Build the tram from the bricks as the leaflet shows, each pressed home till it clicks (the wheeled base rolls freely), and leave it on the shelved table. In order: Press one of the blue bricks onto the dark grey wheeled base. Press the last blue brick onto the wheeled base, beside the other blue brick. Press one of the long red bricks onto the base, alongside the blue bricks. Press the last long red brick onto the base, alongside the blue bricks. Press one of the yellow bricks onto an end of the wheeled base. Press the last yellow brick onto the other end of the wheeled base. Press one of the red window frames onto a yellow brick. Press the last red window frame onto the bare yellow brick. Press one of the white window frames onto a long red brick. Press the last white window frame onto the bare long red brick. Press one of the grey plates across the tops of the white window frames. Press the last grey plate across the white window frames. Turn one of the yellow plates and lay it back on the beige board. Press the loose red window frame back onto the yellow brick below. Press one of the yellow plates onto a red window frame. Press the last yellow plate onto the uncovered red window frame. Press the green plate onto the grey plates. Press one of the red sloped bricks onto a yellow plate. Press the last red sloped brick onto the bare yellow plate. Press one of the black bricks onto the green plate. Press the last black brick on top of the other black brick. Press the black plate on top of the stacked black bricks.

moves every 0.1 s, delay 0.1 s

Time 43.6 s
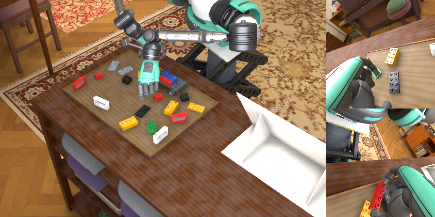C545 R489770591500600500600500492040t515510616i515583616m506545562r490542556l478542551e450721671 L480770537501600500522500598040t515491616i515416617m506457574r490460566l479461560e567707537

R520495484500518499500 L489504483499518501500
R520495484500519499500 L488505483500518500500
R520497484499519500500 L488505482500518500500
R520499484499519500500e506484497 L489505482500518501500
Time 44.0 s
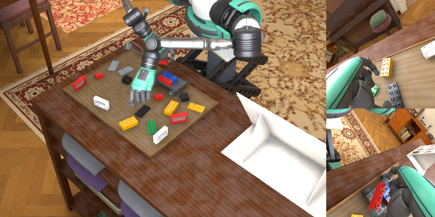C545 R498767583500600500592500461040t515510616i515583616m506545562r490542556l478542551e453716669 L474772528501600500551500586040t515491616i515416617m506457574r490460566l479461560e571712534

R520500484499519500500e510480495 L489505483500518501500
R520500484499518500500e511481493 L488505483500518501500
R519501486499517499500e511482495 L488506483500518500500
R516501487499515499500 L488504483500517501500
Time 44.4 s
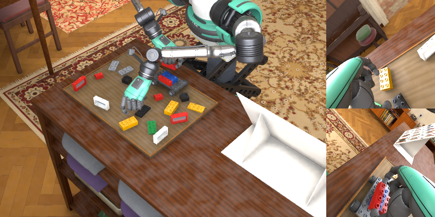C545 R507767576500600500578499438040t515510616i515583616m506545562r490542556l478542551e457708666 L469774520501600500572500569040t515491616i515416617m506457574r490460566l479461560e572716533

R510506493500509500500 L490506484500516501500
R504507497 L491505485500515501500
R501506500500501500500 L494507491500510501500
L497508496499504500500
